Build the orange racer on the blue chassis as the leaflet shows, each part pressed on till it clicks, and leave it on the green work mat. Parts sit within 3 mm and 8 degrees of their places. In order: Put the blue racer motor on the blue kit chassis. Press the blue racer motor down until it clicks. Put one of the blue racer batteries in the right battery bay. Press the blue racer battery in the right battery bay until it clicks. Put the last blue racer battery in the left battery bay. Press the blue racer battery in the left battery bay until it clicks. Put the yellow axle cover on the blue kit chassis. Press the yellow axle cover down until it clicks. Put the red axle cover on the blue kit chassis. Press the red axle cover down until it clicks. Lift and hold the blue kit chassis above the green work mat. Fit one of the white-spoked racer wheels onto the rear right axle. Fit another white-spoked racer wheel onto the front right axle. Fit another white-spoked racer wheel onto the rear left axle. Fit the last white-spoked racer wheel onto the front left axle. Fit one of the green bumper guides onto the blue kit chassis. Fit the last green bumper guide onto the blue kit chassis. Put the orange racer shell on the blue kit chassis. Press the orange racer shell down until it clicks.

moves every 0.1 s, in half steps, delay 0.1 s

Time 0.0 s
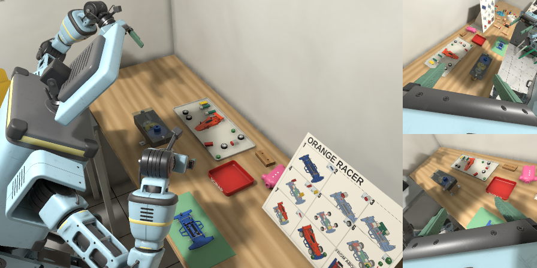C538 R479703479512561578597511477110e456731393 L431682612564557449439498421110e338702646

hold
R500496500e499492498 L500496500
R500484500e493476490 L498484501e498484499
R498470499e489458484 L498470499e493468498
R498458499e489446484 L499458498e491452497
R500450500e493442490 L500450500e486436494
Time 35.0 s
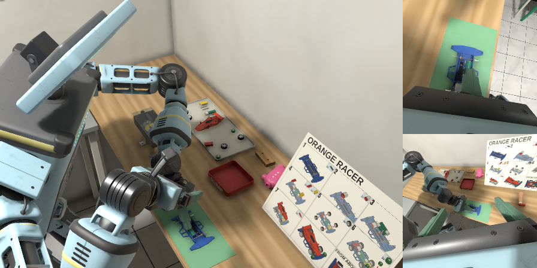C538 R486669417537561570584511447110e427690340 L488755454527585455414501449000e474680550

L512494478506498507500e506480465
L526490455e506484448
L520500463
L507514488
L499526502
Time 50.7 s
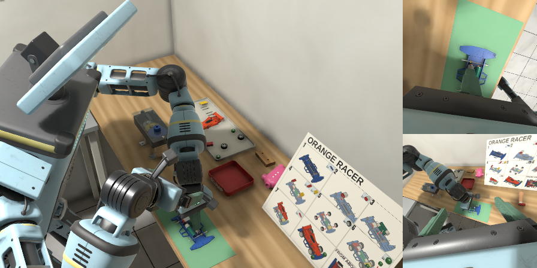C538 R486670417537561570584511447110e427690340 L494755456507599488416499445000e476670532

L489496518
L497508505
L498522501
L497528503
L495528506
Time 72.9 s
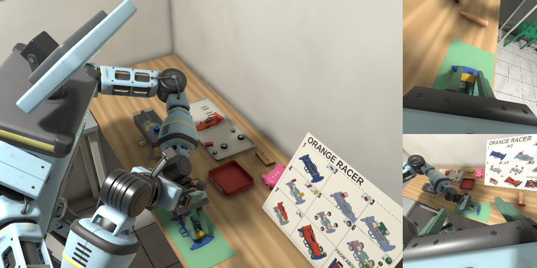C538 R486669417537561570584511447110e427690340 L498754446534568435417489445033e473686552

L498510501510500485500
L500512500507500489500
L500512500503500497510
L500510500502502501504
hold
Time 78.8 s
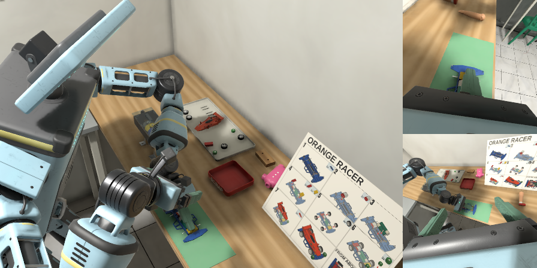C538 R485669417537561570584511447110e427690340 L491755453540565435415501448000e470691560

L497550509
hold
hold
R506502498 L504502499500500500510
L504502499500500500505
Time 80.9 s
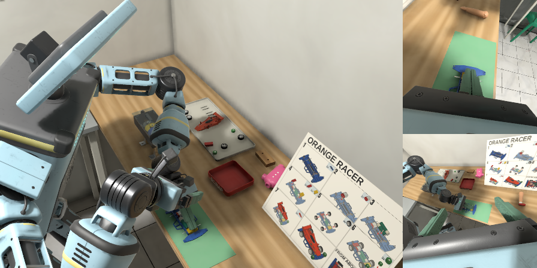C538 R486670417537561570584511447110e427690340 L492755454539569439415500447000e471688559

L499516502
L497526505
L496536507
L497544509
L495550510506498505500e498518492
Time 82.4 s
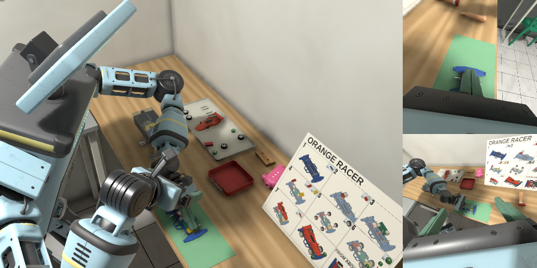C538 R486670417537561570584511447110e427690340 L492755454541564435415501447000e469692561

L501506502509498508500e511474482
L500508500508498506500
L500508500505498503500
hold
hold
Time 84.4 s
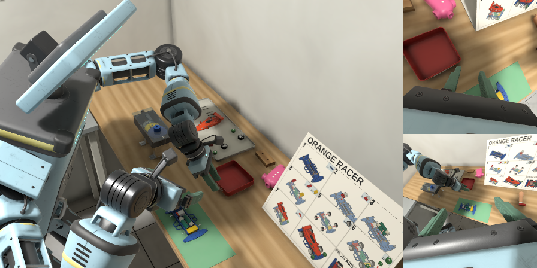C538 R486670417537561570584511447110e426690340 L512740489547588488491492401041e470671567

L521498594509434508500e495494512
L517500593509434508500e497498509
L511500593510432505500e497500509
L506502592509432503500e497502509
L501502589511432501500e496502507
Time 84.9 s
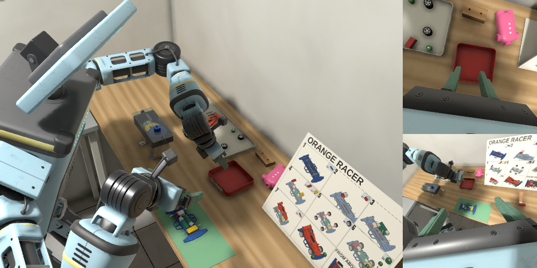C538 R486670417537561570584511447110e427690340 L516740515537590523553500415041e469670571

L494504587510432499500e496506507
L489506583512434497500e496508507
L484510582513434496500e497512509
L481512578513432496500e496514507
L476516574513434496500
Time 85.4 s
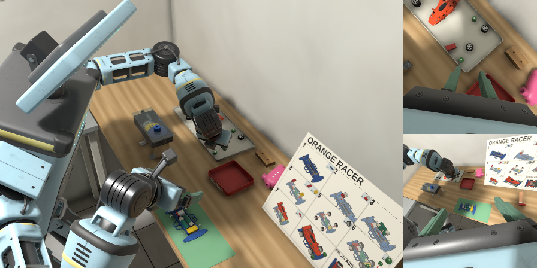C538 R486670417537561570584511447110e426690340 L513742541511585551595505471041e467672575

L476518566515440494500
L476524559515446494500
L480522546511458495500
L484520532508472498500
L492512517506486498500
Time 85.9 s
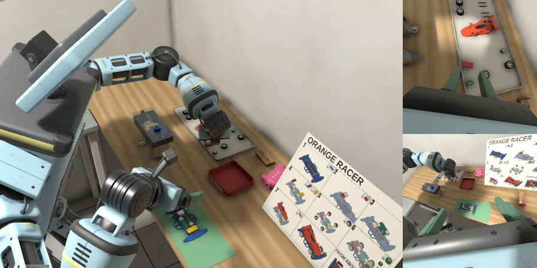C538 R486670417537561570584511447110e426690340 L507747554491579560599501514041e466677576

hold
L500500500500500500500
hold
L499502502
L497512509499504498500
L491520519498508499500
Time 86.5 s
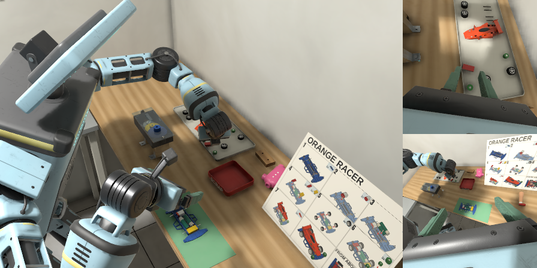C538 R486670417537561570584511447110e426690340 L506748556488578561598501518041e466678577

L490524524498508501500
L496524522
L498522515500502500500
L498518509
L499514504
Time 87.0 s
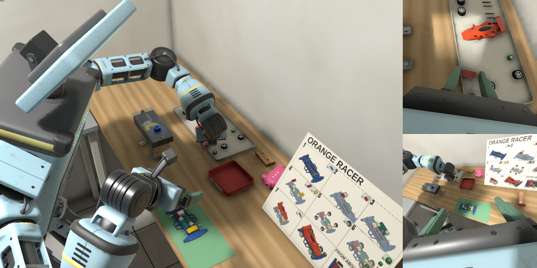C538 R486670417537561570584511447110e426690340 L505754561492579561599500513041e463680581

L501512502
hold
hold
L500502500500500500490
hold
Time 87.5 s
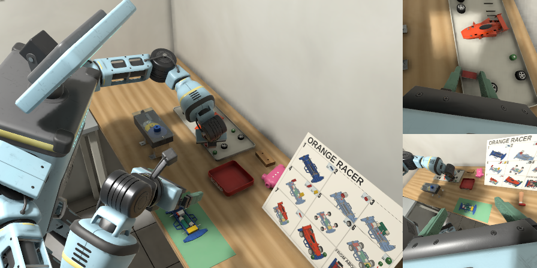C538 R486670417537561570584511447110e426690340 L505756562492579561599500513041e463681581

hold
L500502500499500498497
hold
hold
L500496500
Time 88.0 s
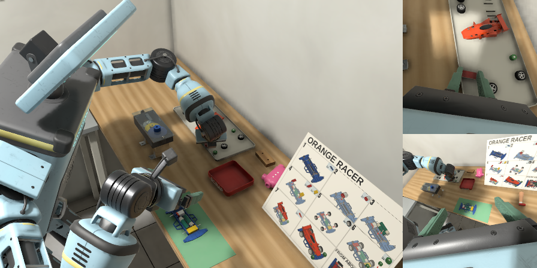C538 R486670417537561570584511447110e426690340 L505756562492579561599500513033e463681581

L500486500
L500470500
L501460498498502501500
L504456486493516504500e498468509
L507454473490532507500
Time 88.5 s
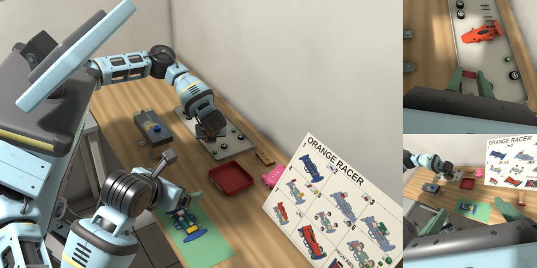C538 R486670417537561570584511447110e426690340 L505748560495580559600501508033e462676583

L507462460484546509500
L508472450480556510500
L506482442480562510500
L503486439481564508500
L498492438481564508500
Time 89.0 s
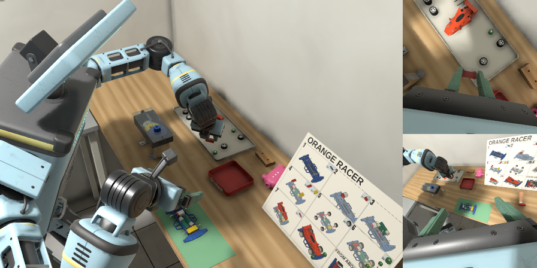C538 R486670417537561570584511447110e426690340 L507741548513589545592506461033e461671586

L495494435483564505500e493488511
L492494431484566503500e494488508
L488496431486566502500e495494510
L482500430486564502500e495500510
L477500430485564500500e494502508
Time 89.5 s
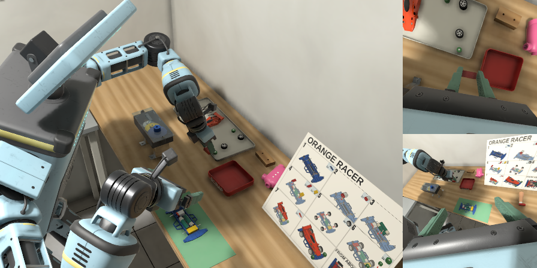C538 R486670417537561570584511447110e426690340 L505740530529594517551500414033e459669588

L474498426486566496500e494502508
L468502426488566493500e495506506
L464504427487566491500e495510506
L460504426485564492500e496508507
L454506428486564489500
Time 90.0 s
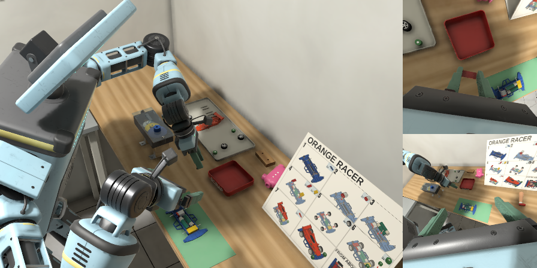C538 R486670417537561570584511447110e426690340 L495740507535592481485486402033e458671590

L450506429485564486500
L446512428485564484500
L444514431484562482500e501520498
L443518435484556482500e504522493
L448524444485548484500e503528491
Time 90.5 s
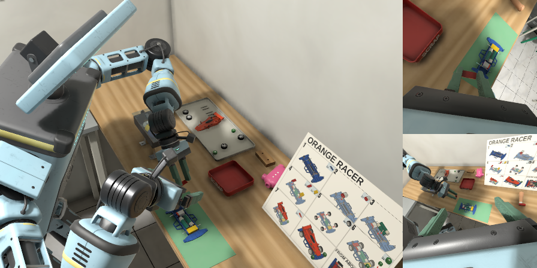C538 R486670417537561570584511447110e427690340 L481743488529582451431482430033e458676589

L460530457488538489500
L473528471491526492500
L487518485496512495500
hold
L500500500
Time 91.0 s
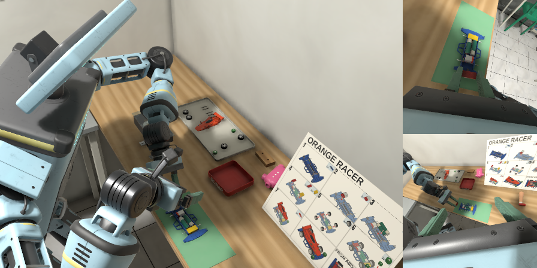C538 R486670417537561570584511447110e426690340 L475749481523577440417484447033e459682587

hold
L503500497500500500496
L513504480505502503500
L523510464510502505500
L521516467507502504500
L513518480
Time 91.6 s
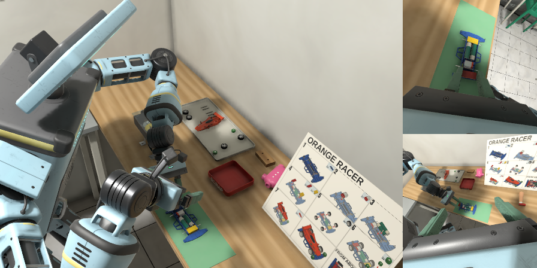C538 R486670417537561570584511447110e426690340 L479751475520580444416484448033e464681579

L505516494
L500512500e503502495
L500510500e503498495
L502504499e501500498
L502502501e500502500
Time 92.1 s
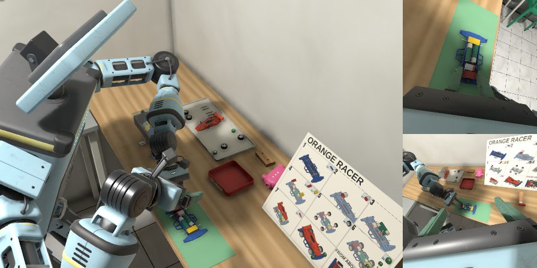C538 R486670417537561570584511447110e427690340 L479754474520580444416484448033e465682577

L503502503502500499500e500502500
L503504503506500492500e501504496
L500506500509500487500
L499506498510500485500
L499506498509500483500
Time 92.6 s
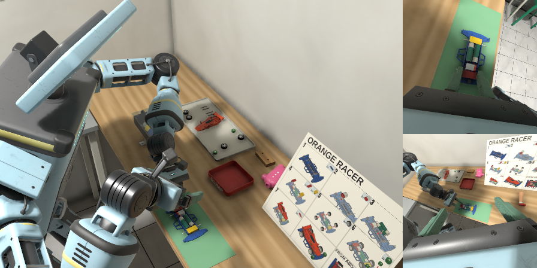C538 R486670417537561570584511447110e426690340 L480755475526581448416492447033e465683576

L500504500
L501500502501500498512
L501500502
hold
hold
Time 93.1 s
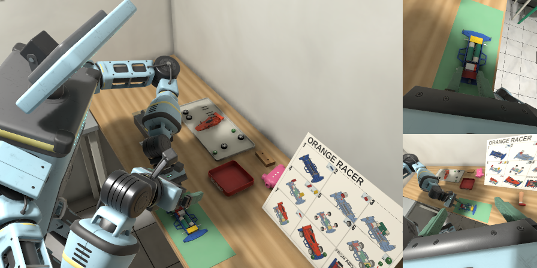C538 R486670417537561570584511447110e426690340 L480756475530581450415499447033e466685575

L500500500
hold
hold
L500496500
L500492500
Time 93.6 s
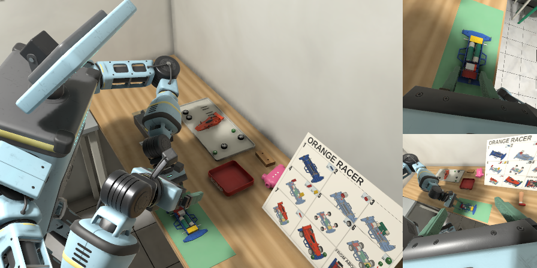C538 R486670417537561570584511447110e426690340 L480755475530581450415499447045e466685575

L499490502
L494492508500500500460
L485494519500498500460
L477496530500498500464
L483498522
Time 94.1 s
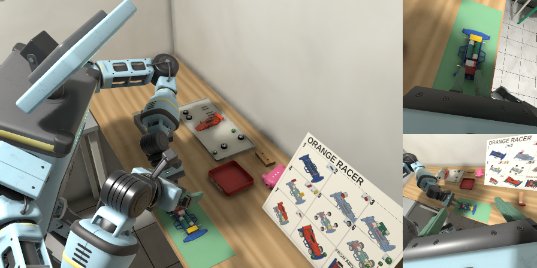C538 R486670417537561570584511447110e426690340 L477753477531581451416499446015e465684577

hold
L500500500
hold
R500500500 L500500500
hold
hold
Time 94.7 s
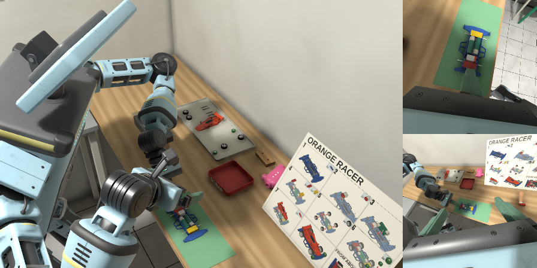C538 R486670417537561570584511447110e426690340 L476753479531581451416499446000e463685580

hold
L512504484502500499500e513494480
L523508472e521494465
L522508475
L511508486
L503508495
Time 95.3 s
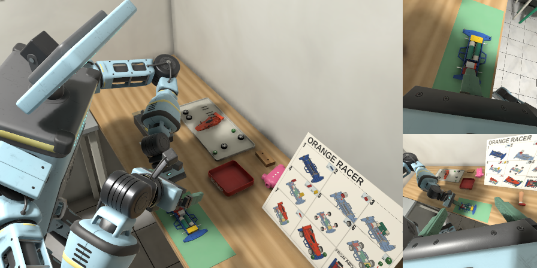C538 R486670417537561570584511447110e427690340 L479755475531582451416500446000e466684575

L500508500
hold
hold
hold
L501512502
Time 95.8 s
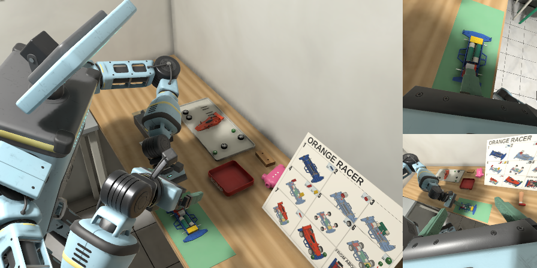C538 R486670417537561570584511447110e427690340 L480755474531581451416500446000e466685574

L499520502
L499526502
L497530503502500501500
L497534503
L497538505
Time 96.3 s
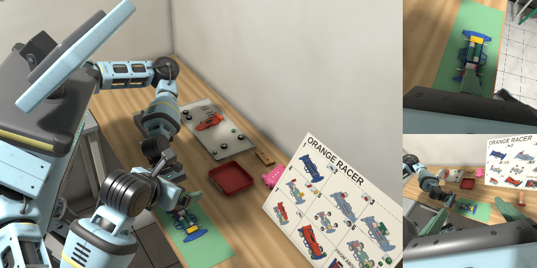C538 R486670418537561570584511447110e426690340 L480756475533580450415501447000e465687575

hold
L497540505
hold
hold
L499528502
L500516500
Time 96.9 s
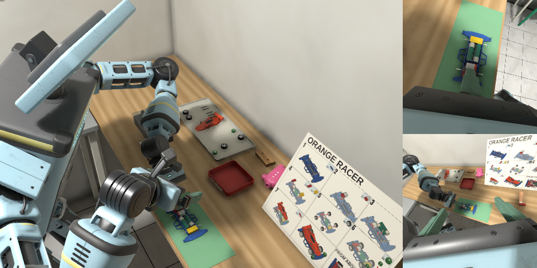C538 R485670417537561570584511447110e426690340 L480756475533580449415501447000e465687575

L500508500
L500504500e506488492
L500502500
hold
hold
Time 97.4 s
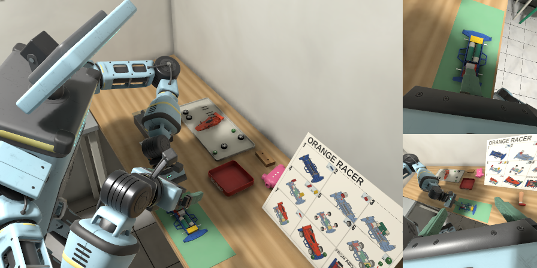C538 R486670417537561570584511447110e427690340 L480756475531581451416500446000e466685574

L500498500
L500496500
L502496499
hold
L502502499
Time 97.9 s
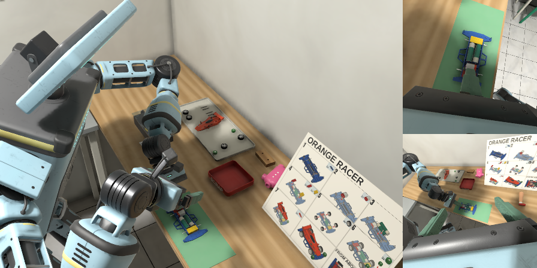C538 R486670417537561570584511447110e427690340 L480755474531582451416500446000e466685574

L500508500
L499516502
L497522503
L495530506
L495538506
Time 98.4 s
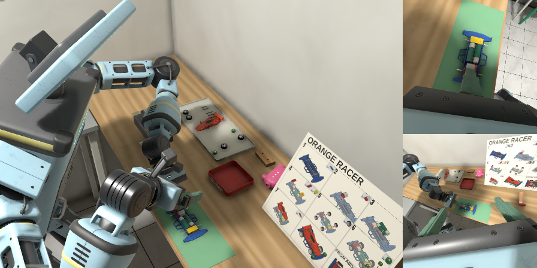C538 R486670417537561570584510447110e426690340 L480756474532581450415501447000e466686574

L493542506
L494546508
L494548508
L494550508
hold
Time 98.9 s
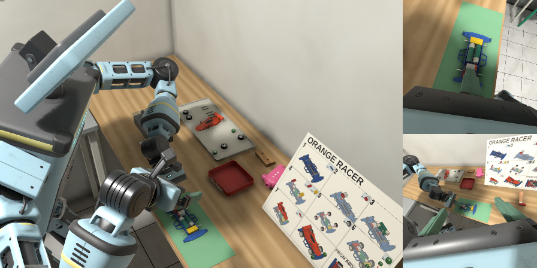C538 R485670417537561570584511447110e426690340 L480756475534579449415502447000e464688576

hold
L495534506
L499518502e510490485
L498510501
L500502500
hold
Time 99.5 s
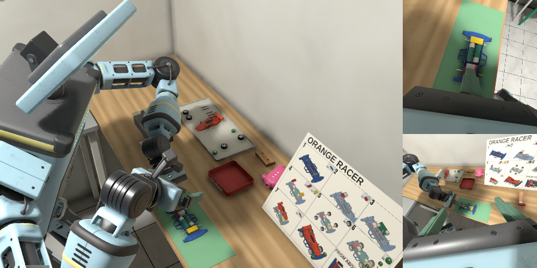C538 R486670417537561570584511447110e426690340 L480756474532581451416501446000e466686574

L500502500
hold
hold
R513526517494492502460 L500498500
R527552534488484501460 L500492500
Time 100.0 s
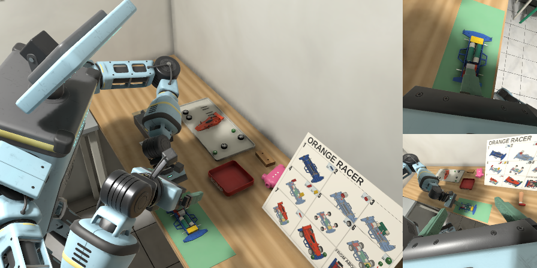C538 R487672419535562570585510448104e428690341 L480755474531582452416501446000e466685574

R536574552480476504460 L500474500
R534590567474470504462 L503458503500500500534
R526598576471466500500 L511450516501500504500e499452519
R518598576468464499500 L522450533500500508500e492438529
R509598572466462499500 L538458560500498513500e476438553
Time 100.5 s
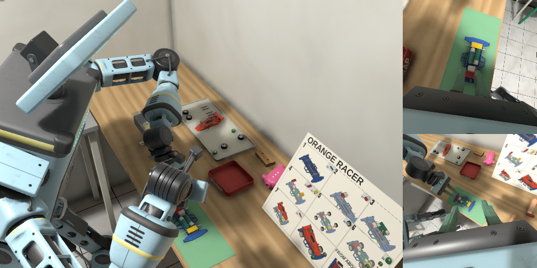C538 R495696437515578560597502474052e446697356 L482745478529583452416498446034e465675578

R501600573464458498500 L550468585498498513500e458444571
R493604569463456496500 L554478597493496512500e447460576
R487606562460454493500 L550484600490496509500e440476574
R482612551458452492500 L547492603491496505500e437490571
R481610543458450492500 L548496605489494499500e434504565
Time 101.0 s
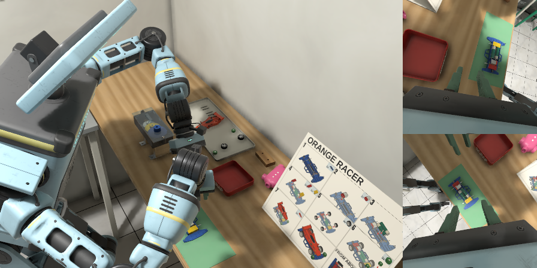C538 R493722453499594534599496513052e456701372 L495739501523582448418488444034e454666594

R482606532458452492500 L544502606491492497500e431516562
R485592521464458492500 L542504608491492492500e432518553
R490576509473470493500 L540508609493492490500e438518543
R495554504484482494500 L540508609494492487500e442520536
R498528501493492498500 L538512608495490485500e444518531
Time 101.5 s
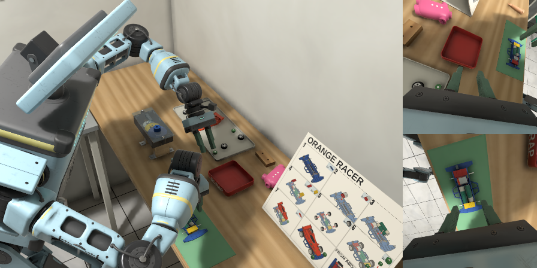C538 R489748460500600501586500551052e462705388 L507739534534575443422488439034e433670611

L534520609497490484500
R500500500500500500500 L531524599499490484500
L527530586502492485500
L523532562502494487500
L516532539502496491500
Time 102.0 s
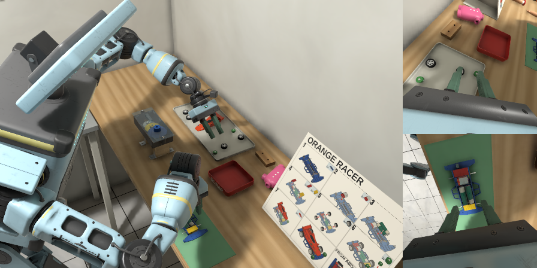C538 R489749460500600500586500552052e462705389 L514745558547569446426498433034e424675615

L508520519
hold
hold
hold
hold
R489516512500502500500 L511516488500498500500
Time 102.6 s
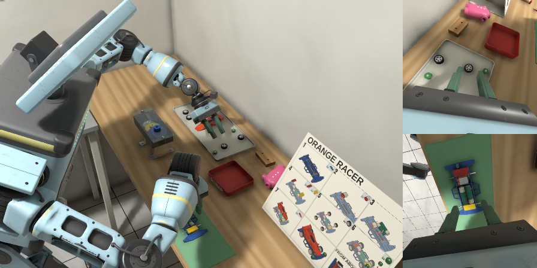C538 R489749460500600500586500552052e462705389 L516749562550568447427500432034e423677615

R477532521500504500500 L522530477
R479534521 L524534474
R488528516 L521526479
R495524510 L513522486
R497522505 L508518491
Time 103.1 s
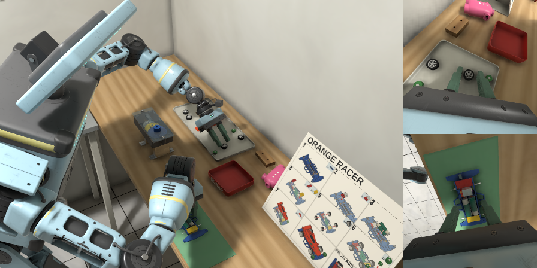C538 R484757464500600500587500550052e460709391 L521755556550568447427500431034e430680612

R499516502 L503512497
R500512500 L502508499
R500508500
R500506500
hold
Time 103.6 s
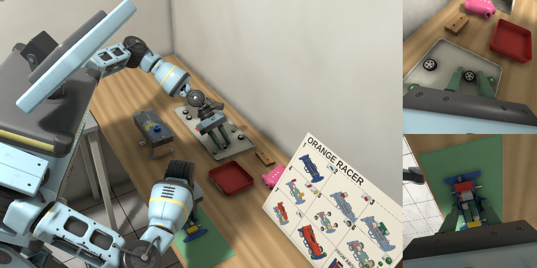C538 R484760464500600500587500550052e460710392 L522758556550568447428500431034e432682610

R500504500500500500485 L500502500500500500489
hold
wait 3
R502504499502500499497
hold
R502504499499500498500
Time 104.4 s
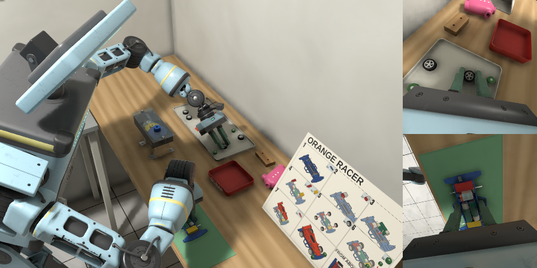C538 R484760464499600500587500550039e460710392 L522758556550568447427500431025e432682610

hold
hold
R502494499500500500490
R502482499500500500490
R501464502499500498490
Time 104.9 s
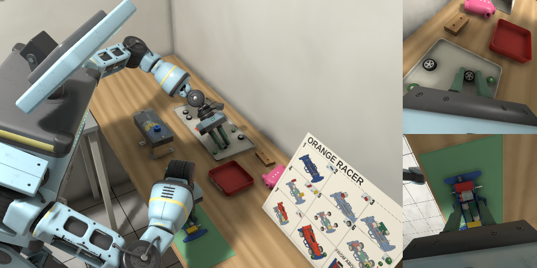C538 R484759464499600500587501550039e460710392 L522758556550568447427500431025e432682610

R503454503
R521450515502504499500
R540452530506514498500
R562448546512534497500
R576446559519552494500
